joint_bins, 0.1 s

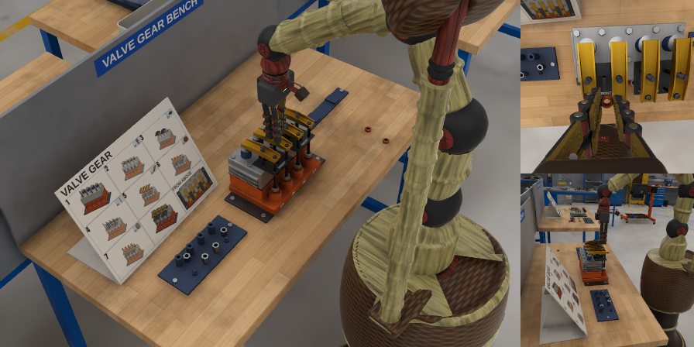R joints -2 -4 26 106 -1 52 -6, 489 17 254, 0 -2 -100, 15 -99 2, 17. Torso joints 190. Base. Camera -424 941 1451, 50 -47 -72, -70 -71 -2

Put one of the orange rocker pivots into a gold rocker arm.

124 131 128 126 128 128 132 19 128 128 128 128
